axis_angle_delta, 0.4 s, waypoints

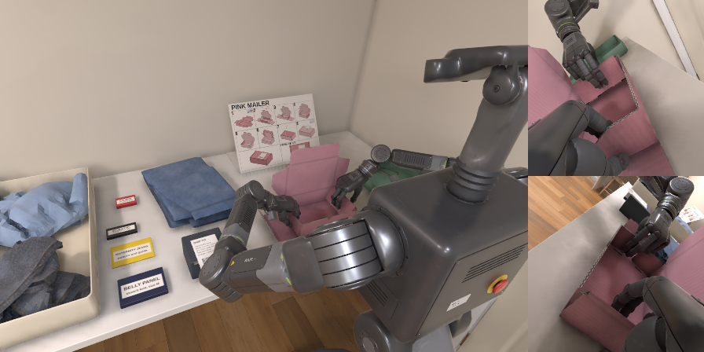R 451 -180 40, 5 10 -99, 2 100 10, 43, tips 15 17 125, 23 76 125, 6 76 125, -10 41 60, -21 39 59. L 445 46 23, -4 -27 -96, -5 96 -27, 0, tips 18 -41 123, 25 -53 126, 8 -53 126, -10 -42 56, -22 -41 51. Base. Camera -254 503 791, 74 -36 -57, -41 -91 5

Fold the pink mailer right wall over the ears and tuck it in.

right position: -0.3 -0.3 -2.0; rotation: -0.49 0.87 0.01 2.6; gripper: 4.3; thumb: 0.0 0.0 0.0; index: 0.0 0.0 0.0; middle: 0.0 0.0 0.0; ring: 0.0 -0.2 0.8; little: 0.0 0.0 0.0
left position: -0.3 0.1 -1.2; rotation: 0.26 0.96 -0.05 2.1; thumb: 0.1 -2.6 -1.2; index: -0.5 1.8 -0.9; middle: -0.3 1.5 -0.9; ring: 0.0 0.0 0.1; little: 0.0 0.0 0.1
base: 0.0 0.0 0.0
